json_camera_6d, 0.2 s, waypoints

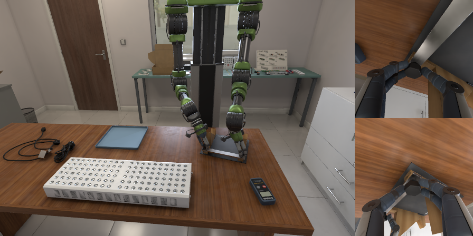R 162 157 1117, 33 80 51, -32 -42 85, 28, tips 0 -26 145, 12 18 146, -12 21 147. L 348 188 1049, 34 89 30, -2 -31 95, 26, tips 0 23 145, 12 -19 146, -12 -21 147. Base. Camera 704, -3 -89 -45
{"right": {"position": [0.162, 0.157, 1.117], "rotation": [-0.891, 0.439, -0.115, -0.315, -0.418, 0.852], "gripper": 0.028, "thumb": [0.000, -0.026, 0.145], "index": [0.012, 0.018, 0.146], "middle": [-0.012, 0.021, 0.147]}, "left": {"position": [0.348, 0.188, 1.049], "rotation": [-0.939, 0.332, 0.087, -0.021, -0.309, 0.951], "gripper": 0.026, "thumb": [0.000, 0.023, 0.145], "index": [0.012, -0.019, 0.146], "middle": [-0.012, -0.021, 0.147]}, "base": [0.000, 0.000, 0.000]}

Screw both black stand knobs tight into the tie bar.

{"right": {"position": [0.163, 0.157, 1.115], "rotation": [-0.864, 0.471, -0.177, -0.390, -0.404, 0.828], "gripper": 0.032, "thumb": [0.000, -0.028, 0.145], "index": [0.012, 0.021, 0.146], "middle": [-0.012, 0.023, 0.147]}, "left": {"position": [0.349, 0.188, 1.048], "rotation": [-0.930, 0.368, 0.017, -0.104, -0.305, 0.947], "gripper": 0.029, "thumb": [0.000, 0.025, 0.145], "index": [0.012, -0.021, 0.146], "middle": [-0.012, -0.023, 0.147]}, "base": [0.000, 0.000, 0.000]}
